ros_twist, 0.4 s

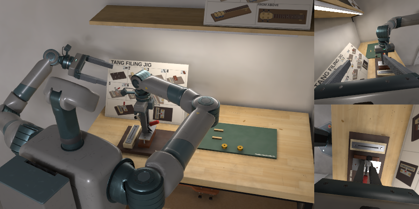R 576 112 85, 0 0 -100, 96 26 0, 17. L 609 326 304, 42 -84 -34, -90 -42 -8, 128. Base. Camera -518 -696 1114, 69 47 -55, 53 -85 -6

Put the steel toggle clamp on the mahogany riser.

right_twist: {linear: {x: -0.004, y: 0.005, z: -0.005}, angular: {x: 0.00, y: 0.00, z: 0.00}}
right_gripper: {position: 0.000}
left_twist: {linear: {x: 0.000, y: 0.000, z: 0.000}, angular: {x: 0.00, y: 0.00, z: 0.00}}
left_gripper: {position: 0.128}
cmd_vel: {linear: {x: 0.000, y: 0.000}, angular: {z: 0.000}}
